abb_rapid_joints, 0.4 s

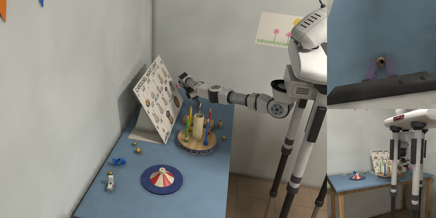R joints 21 78 87 34 69 89 104, 680 -479 841, -47 -20 -86, -38 92 0, 22. Torso joints 680. Base. Camera 508 1432 1912, 18 -84 -51, -97 -23 3
MoveAbsJ [21.2,78.4,87.2,34.3,68.9,88.9,104.1], vmax, fine, tool0;
g_MoveTo 21.7;
Set_torso [679.7];
Set_base [0.0,0.0,0.0];

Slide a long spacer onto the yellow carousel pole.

MoveAbsJ [18.6,80.0,86.9,39.1,68.6,89.8,101.3], vmax, fine, tool0;
g_MoveTo 0.3;
